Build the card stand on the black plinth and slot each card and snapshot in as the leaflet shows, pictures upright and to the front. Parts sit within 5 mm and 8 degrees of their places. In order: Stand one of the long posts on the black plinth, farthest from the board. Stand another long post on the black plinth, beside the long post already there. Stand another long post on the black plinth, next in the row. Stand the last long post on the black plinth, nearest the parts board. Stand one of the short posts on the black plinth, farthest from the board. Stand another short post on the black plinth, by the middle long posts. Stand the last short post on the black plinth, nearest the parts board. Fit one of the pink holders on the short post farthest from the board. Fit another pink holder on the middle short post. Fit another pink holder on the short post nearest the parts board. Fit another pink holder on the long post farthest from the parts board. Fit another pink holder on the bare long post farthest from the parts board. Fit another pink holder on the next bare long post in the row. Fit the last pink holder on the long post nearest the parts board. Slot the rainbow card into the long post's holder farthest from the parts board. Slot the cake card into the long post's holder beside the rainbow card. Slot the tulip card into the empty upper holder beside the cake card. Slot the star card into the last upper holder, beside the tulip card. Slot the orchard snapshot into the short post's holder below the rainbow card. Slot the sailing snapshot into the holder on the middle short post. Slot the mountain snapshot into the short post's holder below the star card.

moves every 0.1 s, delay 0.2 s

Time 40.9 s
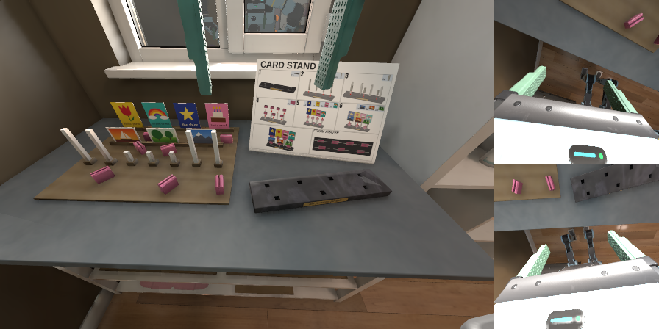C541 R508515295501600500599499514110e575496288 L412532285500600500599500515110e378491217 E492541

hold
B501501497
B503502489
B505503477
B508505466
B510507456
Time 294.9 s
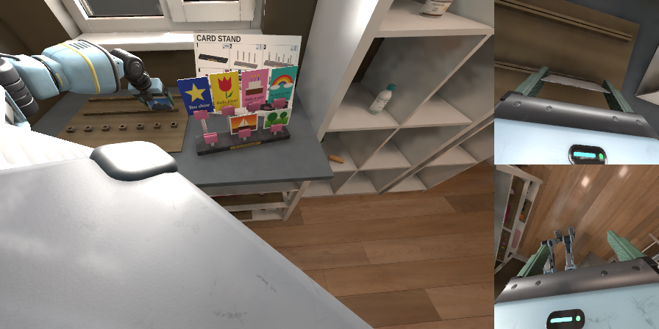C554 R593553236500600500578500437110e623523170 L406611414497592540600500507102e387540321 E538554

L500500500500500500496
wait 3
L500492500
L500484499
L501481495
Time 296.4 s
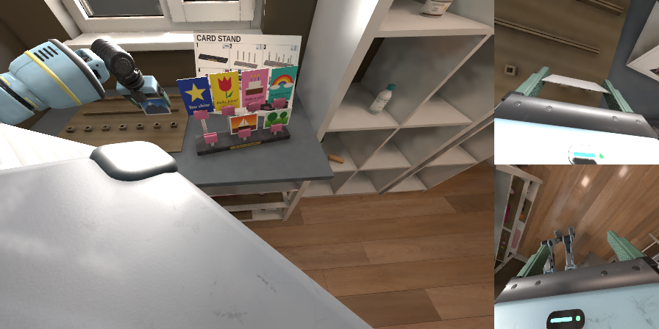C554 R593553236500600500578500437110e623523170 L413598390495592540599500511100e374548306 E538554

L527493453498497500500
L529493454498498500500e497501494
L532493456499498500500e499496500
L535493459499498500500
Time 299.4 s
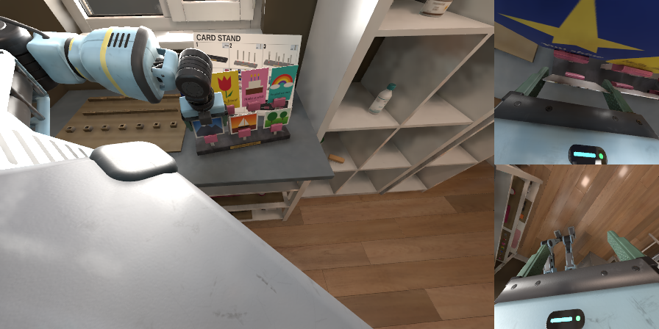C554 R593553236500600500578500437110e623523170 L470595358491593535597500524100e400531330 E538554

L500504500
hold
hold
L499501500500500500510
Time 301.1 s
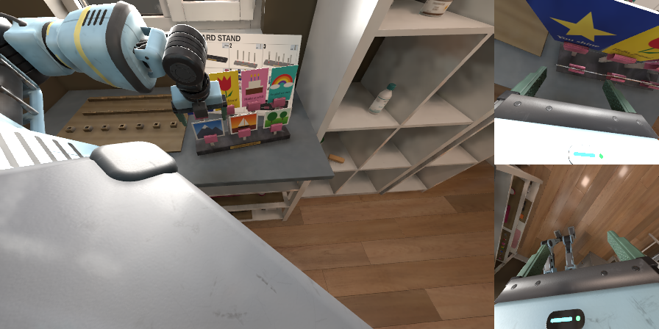C554 R593553236500600500578500437110e623523170 L470582351492593536597500524107e398528328 E538554

L462470486
L457473491
L455477498
L454480503e476527475
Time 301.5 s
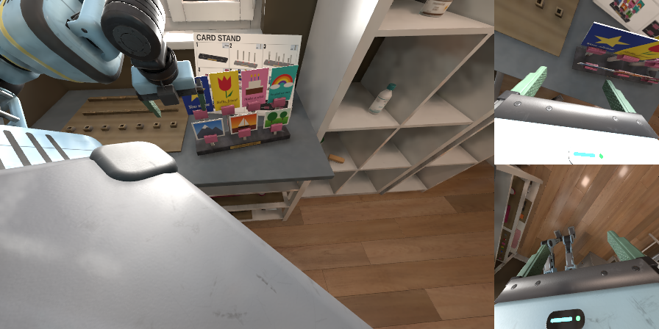C554 R593553236500600501578500437110e623523170 L456569344492593536597499524107e388532321 E538554

L455484509e479522475
L457488513e482513476
L460492517499500501500e486509479
L464493520
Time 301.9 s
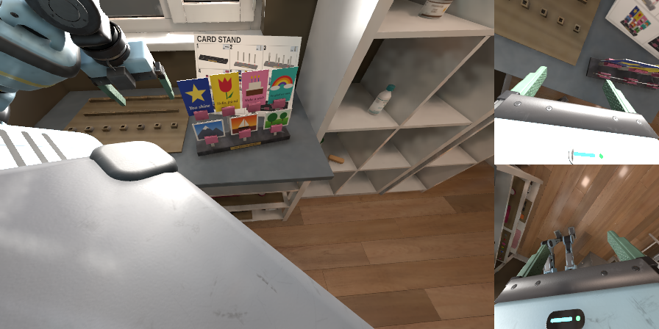C554 R593554236500600501578500437110e623523170 L437562347492593536597499524107e377545310 E538554

L472496519
L481500515
L491501509
L497500504
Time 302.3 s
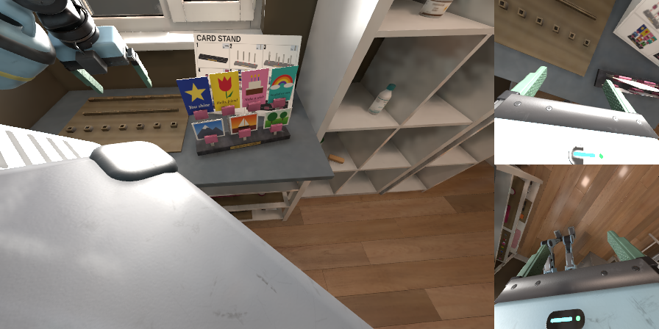C554 R593553236500600501578500437110e623523170 L423559354491593535597500524107e372548302 E538554

hold
L500500500
hold
hold
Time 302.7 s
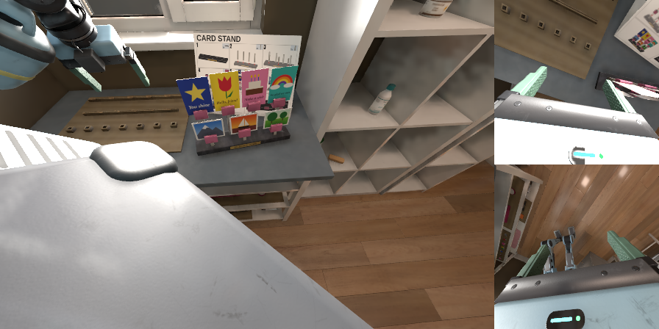C554 R593553236500600500578500437110e623523170 L421559356491593535597501524107e372548302 E538554

hold
hold
hold
hold
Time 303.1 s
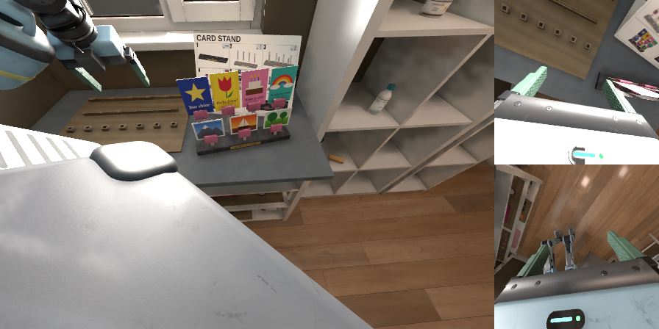C554 R593553236500600500578500437110e623523170 L421559356491593535597501524107e372549302 E538554

hold
hold
hold
hold
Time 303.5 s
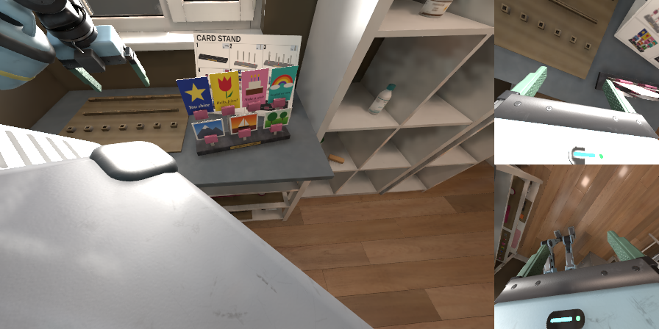C554 R593553236500600500578500437110e623523170 L421559356491593535597501524107e372549302 E538554

done
